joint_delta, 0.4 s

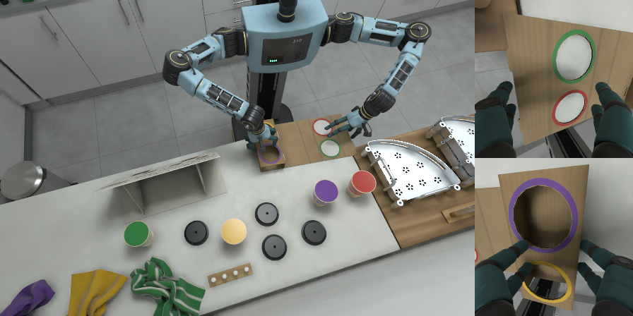R joints 122 49 -125 113 114 -63 141, 433 -146 60, -1 24 -97, 2 -97 -24, 69, tips 19 -42 130, 19 43 129, -19 43 129, -19 -40 130. L joints 103 69 -110 115 -71 64 -48, 427 197 32, 1 -41 -91, 2 -91 41, 112, tips 19 66 131, 19 -66 131, -19 -66 131, -19 66 131. Torso joints 624. Base. Camera 945 -323 1087, -41 5 -91, 16 99 -2

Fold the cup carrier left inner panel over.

R484493494496487514503501t500499499i500500500m500500500r500496499 L499484506500501496517500t500501500i500500500m500500500r500500500 B500500500
